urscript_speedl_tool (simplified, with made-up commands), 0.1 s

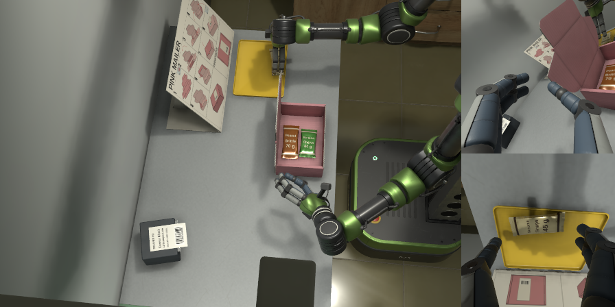R 57 1765 1201, -7 100 0, 5 0 -100, 121, tips 0 -69 146, 12 68 146, -12 68 146. L 65 1624 667, -68 2 73, 53 71 47, 29, tips 0 24 145, 12 -23 147, -12 -22 146. Base. Camera 1831, -5 91 42, 100 6 0

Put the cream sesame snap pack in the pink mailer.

right: speedl(in_tool([-0.002, -0.002, 0.103, 0.01, 0.10, 0.01]), a=5)
right: rq_move(11)
right: set_thumb([0.000, 0.000, 0.000])
right: set_index([0.000, 0.000, 0.000])
right: set_middle([0.000, 0.000, 0.000])
left: speedl(in_tool([-0.005, -0.001, 0.003, 0.00, 0.00, 0.00]), a=5)
left: rq_move(195)
left: set_thumb([0.000, 0.000, 0.000])
left: set_index([0.000, 0.000, 0.000])
left: set_middle([0.000, 0.000, 0.000])
set_base([0.000, 0.000, 0.00])
